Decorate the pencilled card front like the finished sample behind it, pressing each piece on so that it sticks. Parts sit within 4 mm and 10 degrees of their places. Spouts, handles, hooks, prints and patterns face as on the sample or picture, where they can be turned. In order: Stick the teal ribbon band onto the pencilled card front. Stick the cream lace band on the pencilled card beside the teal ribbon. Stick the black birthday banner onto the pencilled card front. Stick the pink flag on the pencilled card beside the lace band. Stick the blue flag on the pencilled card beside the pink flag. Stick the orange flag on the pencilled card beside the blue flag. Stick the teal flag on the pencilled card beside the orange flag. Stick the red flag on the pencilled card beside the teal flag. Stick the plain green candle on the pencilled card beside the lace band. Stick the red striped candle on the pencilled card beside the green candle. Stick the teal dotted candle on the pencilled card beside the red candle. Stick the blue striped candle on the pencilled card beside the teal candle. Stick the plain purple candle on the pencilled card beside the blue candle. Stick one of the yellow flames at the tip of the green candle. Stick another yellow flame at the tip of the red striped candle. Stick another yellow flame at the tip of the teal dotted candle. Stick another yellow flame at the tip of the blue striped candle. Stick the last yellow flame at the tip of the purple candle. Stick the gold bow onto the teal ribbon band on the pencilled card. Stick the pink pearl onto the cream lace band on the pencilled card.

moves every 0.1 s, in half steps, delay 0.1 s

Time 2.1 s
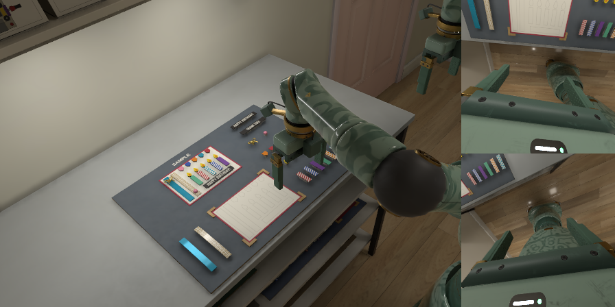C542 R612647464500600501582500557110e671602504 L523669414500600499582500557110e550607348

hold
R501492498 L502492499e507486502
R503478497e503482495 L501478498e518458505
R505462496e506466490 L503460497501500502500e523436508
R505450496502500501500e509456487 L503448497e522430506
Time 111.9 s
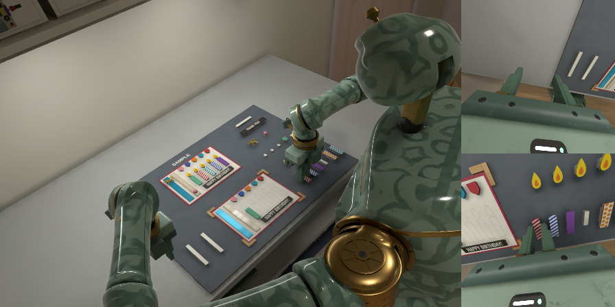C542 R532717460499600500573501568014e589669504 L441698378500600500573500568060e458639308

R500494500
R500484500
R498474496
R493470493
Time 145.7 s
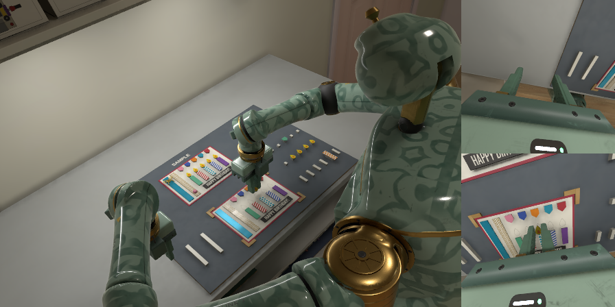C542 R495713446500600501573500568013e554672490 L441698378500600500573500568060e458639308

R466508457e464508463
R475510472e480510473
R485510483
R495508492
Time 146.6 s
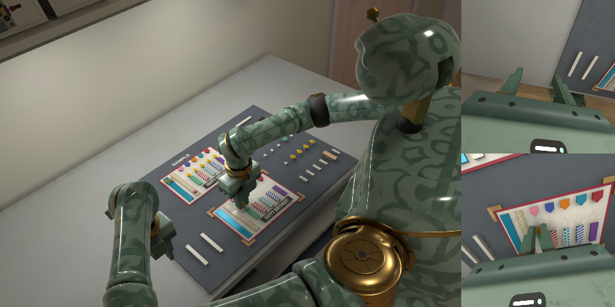C542 R488717437499600500573501568013e545674480 L441698378500600500573500568060e458639308

R502512501
R500510500
R500506500
hold
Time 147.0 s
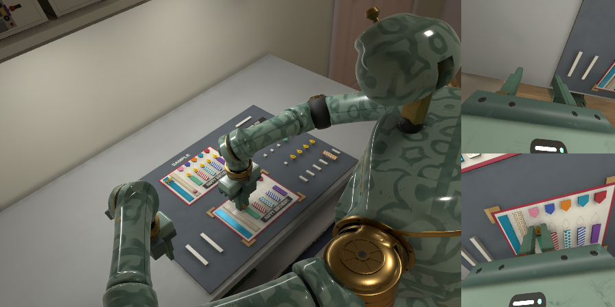C542 R488719438499600500573501568013e546675480 L441698378500600500573500568060e458639308

hold
R501502498500500500503
hold
hold
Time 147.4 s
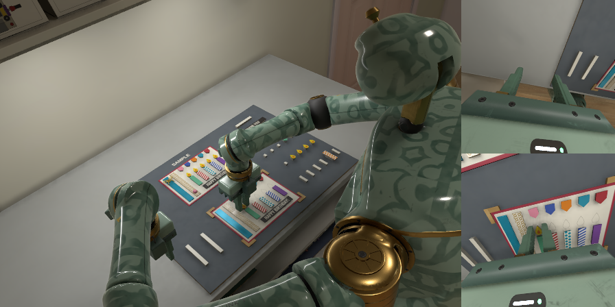C542 R488719437499600500573501568016e546675479 L441698378500600500573500568060e458639308

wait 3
R500490500
R502484501
R511486509
R519494515
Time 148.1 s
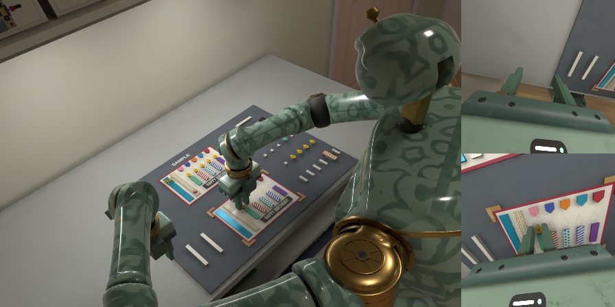C542 R488717438499600500573501568016e546674481 L441698378500600500573500568060e458639308

R514502511498500499500
R505506503
R500510500
R501510498
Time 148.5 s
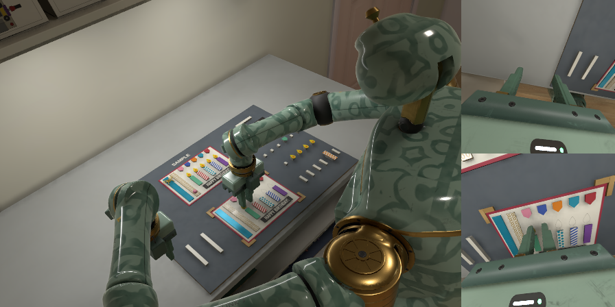C542 R490718439499600499573501568015e548675482 L441698378500600500573500568060e458639308

hold
hold
R501498498
R502486501
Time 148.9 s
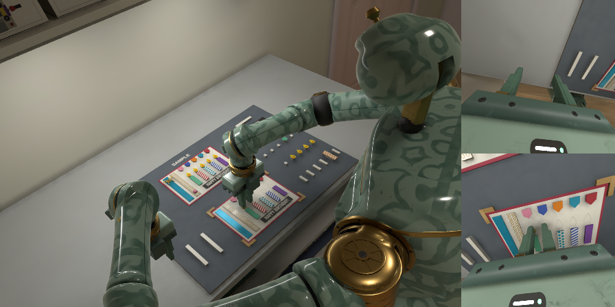C542 R490718440499600499573501568016e548675482 L441698378500600500573500568060e458639308

R504472505
R510466511500500500505e502482516
R525476528e522490526
R541488548e543494540
